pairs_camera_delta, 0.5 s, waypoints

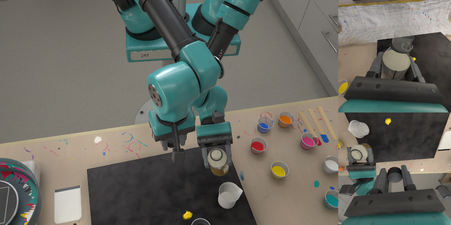R 7 65 785, 1 60 80, -95 25 -18, 33. L 133 134 882, 8 94 -34, -98 14 16, 50. Camera 957, 0 -60 -80

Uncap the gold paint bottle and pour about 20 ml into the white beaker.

R: position x=-37 y=+36 z=+31 rotation rx=-0.4 ry=-0.2 rz=+0.2 grip=-6 | L: position x=+30 y=+11 z=+6 rotation rx=+13.7 ry=+10.8 rz=-7.7 grip=-6
